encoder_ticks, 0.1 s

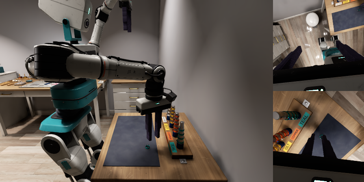R joints 101 46 -110 89 98 -79 97, 514 -278 65, 0 0 -100, -84 -55 0, 27. L joints 168 20 -130 70 155 -115 38, 340 180 514, 0 0 -100, 0 -100 0, 128. Torso joints 360. Base. Camera 511 -769 420, -12 94 -31, 99 12 -2
3202,2575,797,3055,3165,1153,3151,27,3956,2278,564,2841,3813,735,2476,128,360,0,0,2048

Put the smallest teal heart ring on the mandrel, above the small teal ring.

3187,2595,788,3103,3141,1176,3409,27,3956,2279,564,2842,3812,736,2476,128,360,0,0,2048
